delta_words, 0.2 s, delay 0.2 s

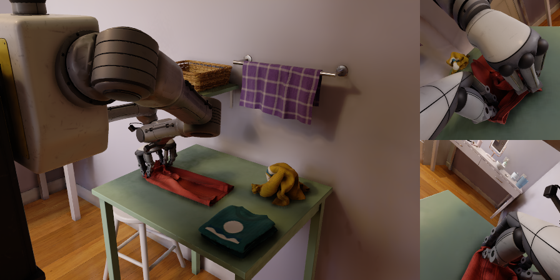R -250 636 1267, 4 100 4, -77 0 63, 0, tips 17 39 135, 26 54 136, 5 54 136, -11 52 132. L -186 636 1350, 4 100 5, -77 0 64, 0, tips 17 -44 135, 29 -55 135, 7 -56 135, -11 -51 131. Base. Camera 662, 0 36 93, 100 0 0

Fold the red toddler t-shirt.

R right 15 up 41 near 14 tipaway 6 tipright 5t504532486i495482491m500489494r500501500 L right 15 up 41 near 14 tipaway 6 tipright 5t504469485i493516493m499509495r500500500 B500500500
